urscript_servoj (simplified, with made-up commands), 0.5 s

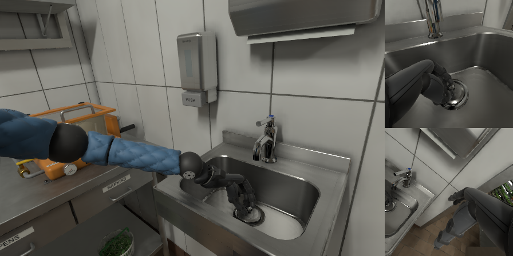R joints 85 37 -57 100 57 -98 50, 565 -199 1251, 0 0 -100, 100 0 0, 96, tips 17 -13 122, 29 106 124, 6 107 125, -18 107 121. L joints 57 22 -82 63 45 -25 67, 617 57 875, 1 -50 -87, -100 1 -2, 11, tips 16 -32 123, 25 -64 125, 6 -55 121, -14 -43 56. Torso joints 473. Camera 172 -172 1316, 68 64 -35, 66 -75 -8
right: servoj([1.4822, 0.6510, -0.9897, 1.7413, 0.9984, -1.7090, 0.8713])
right: rq_move(0)
right: set_thumb([0.017, -0.013, 0.122])
right: set_index([0.029, 0.106, 0.124])
right: set_middle([0.006, 0.107, 0.125])
right: set_ring([-0.018, 0.107, 0.121])
left: servoj([0.9932, 0.3803, -1.4321, 1.1056, 0.7783, -0.4384, 1.1618])
left: rq_move(225)
left: set_thumb([0.016, -0.032, 0.123])
left: set_index([0.025, -0.064, 0.125])
left: set_middle([0.006, -0.055, 0.121])
left: set_ring([-0.014, -0.043, 0.056])
set_torso([0.473])

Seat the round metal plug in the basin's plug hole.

right: servoj([1.4835, 0.6535, -0.9879, 1.7491, 1.0001, -1.7128, 0.8753])
left: servoj([0.9894, 0.3850, -1.4271, 1.1166, 0.7675, -0.4517, 1.1719])
left: rq_move(158)
left: set_thumb([0.017, -0.021, 0.123])
left: set_index([0.026, -0.076, 0.125])
left: set_middle([0.006, -0.074, 0.124])
left: set_ring([-0.014, -0.041, 0.062])
